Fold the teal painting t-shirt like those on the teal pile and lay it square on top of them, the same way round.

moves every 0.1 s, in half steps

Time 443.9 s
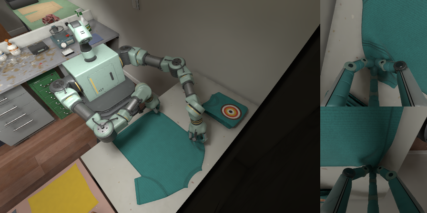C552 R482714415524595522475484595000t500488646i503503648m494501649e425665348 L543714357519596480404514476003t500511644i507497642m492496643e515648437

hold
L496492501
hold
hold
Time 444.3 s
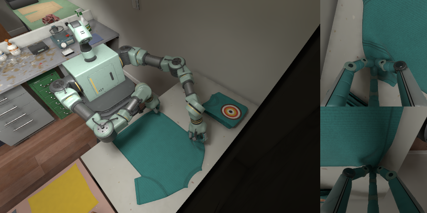C552 R482714415524595522475484595000t500488646i503503648m494501649e425665348 L543713357519596480404514476003t500511644i507497642m492496643e515647437

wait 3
R496492499 L496490501
R495488497501500498500 L496482501499500498500
R495484495 L493472498501498496500
R492482494503500497500 L491468496
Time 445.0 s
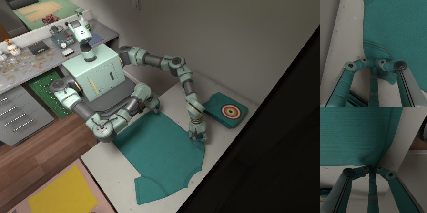C552 R482713415524594523475484595000t500488646i503503648m494501649e424665347 L543711357519596480404514476003t500511644i507497642m492496643e515646437

R490480494 L485464491501498496500
R487476491503500497500 L483464492501498496500
R487476489 L480462489500498494500
R484476486503500497500 L480460487500498494500
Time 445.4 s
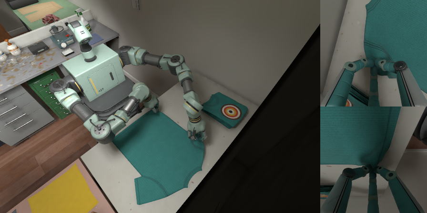C552 R480709414526594524475482595000t500488646i503503648m494501649e423664345 L541706355522595480405517475003t500511644i507497642m492496643e514642436

R482478486503500497500 L475462484502498493500
R479478485503500497500 L472462480502498493500
R478480481503500497500 L469466477502498493500
R476480481 L469468477500498492500
